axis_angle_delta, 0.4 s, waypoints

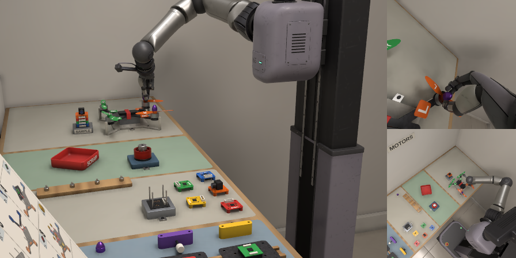R 371 -411 74, 0 0 -100, -34 -94 0, 17, tips 6 24 103, 19 54 105, 5 54 104, -8 34 49. Base. Camera 722 1318 523, -28 -91 -31, -96 29 -1

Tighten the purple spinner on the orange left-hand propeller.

position: -0.1 0.1 -0.1; rotation: 0.02 0.01 1.00 32.3; gripper: 1.7; thumb: 0.0 0.0 0.0; index: 0.0 0.0 0.0; middle: 0.0 -0.1 0.0; ring: 0.0 0.0 0.0
base: 0.0 0.0 0.0
